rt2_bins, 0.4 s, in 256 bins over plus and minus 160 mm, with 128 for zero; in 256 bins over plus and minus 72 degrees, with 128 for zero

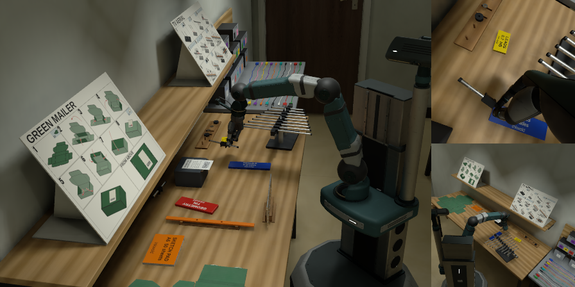R 362 -416 92, 59 19 -79, -67 -43 -61, 0, tips 15 38 124, 16 56 125, 7 44 64. Base. Camera 1338 1130 1025, -45 -77 -45, -84 53 -7

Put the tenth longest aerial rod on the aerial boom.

0 112 135 143 128 128 128 255 128 128 128 128 128 128 128 128 128 128 128 128
